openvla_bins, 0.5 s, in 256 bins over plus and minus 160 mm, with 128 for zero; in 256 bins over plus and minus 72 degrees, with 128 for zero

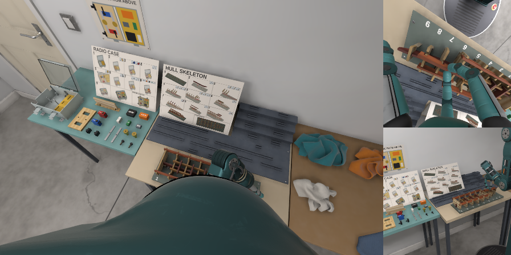R 170 245 730, 0 53 85, -95 -28 17, 72, tips 0 -112 137, 9 5 154, -8 5 154. Base. Camera 1665, 0 -53 -85

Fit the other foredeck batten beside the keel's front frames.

129 131 136 123 126 128 99 128 128 128 128 128 128 128 128 128 128 128 128
